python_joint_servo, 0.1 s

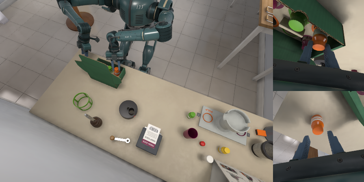R joints 102 43 -97 107 -101 91 -84, 497 -207 872, 28 -19 -94, 54 84 -1, 44. L joints 111 15 -110 100 79 -83 112, 504 57 868, 45 22 -87, -45 89 0, 28. Torso joints 252. Base. Camera 914 384 1612, -38 -16 -91, -41 91 1
right.servo_j([1.774, 0.752, -1.696, 1.866, -1.769, 1.587, -1.470])
right.gripper.move(0.044)
left.servo_j([1.929, 0.264, -1.912, 1.748, 1.375, -1.452, 1.949])
left.gripper.move(0.028)
torso.move(0.252)
base.move(0.000, 0.000, 0.000)

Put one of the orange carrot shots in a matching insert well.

right.servo_j([1.745, 0.758, -1.711, 1.866, -1.800, 1.558, -1.466])
left.servo_j([1.912, 0.261, -1.921, 1.750, 1.356, -1.442, 1.959])
left.gripper.move(0.024)
